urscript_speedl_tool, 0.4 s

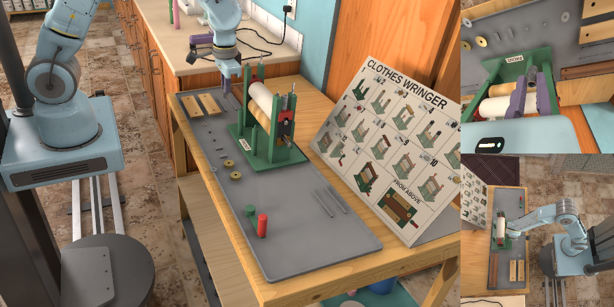R -12 469 985, 0 100 0, -33 0 95, 17. Base. Camera 644, 0 58 81, 100 -1 0

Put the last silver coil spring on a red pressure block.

speedl(in_tool([-0.083, 0.019, -0.202, 0.00, 0.00, 0.00]), a=5)
rq_move(230)
set_base([0.000, 0.000, 0.000])
